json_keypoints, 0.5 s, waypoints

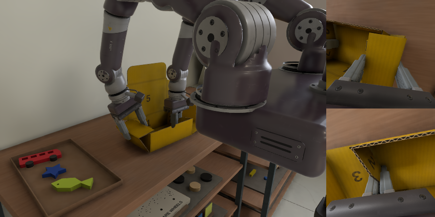R 463 -107 19, 0 1 -100, 1 100 1, 7. L 467 94 70, -12 -32 -94, 0 95 -32, 68. Base. Camera -164 557 428, 68 -65 -34, -69 -73 0
{"right": {"points": [463.1, -107.8, 138.8, 462.9, -120.5, 18.7, 463.1, -93.7, 18.9]}, "left": {"points": [481.3, 131.8, 182.6, 466.6, 135.0, 55.7, 466.6, 52.1, 83.8]}, "base": [0.0, 0.0, 0.000]}

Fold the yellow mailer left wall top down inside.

{"right": {"points": [463.7, -108.2, 136.1, 463.2, -117.6, 16.1, 463.3, -97.5, 16.2]}, "left": {"points": [480.6, 118.2, 180.4, 465.1, 142.3, 57.6, 462.7, 65.1, 67.4]}, "base": [0.1, 0.1, 0.000]}
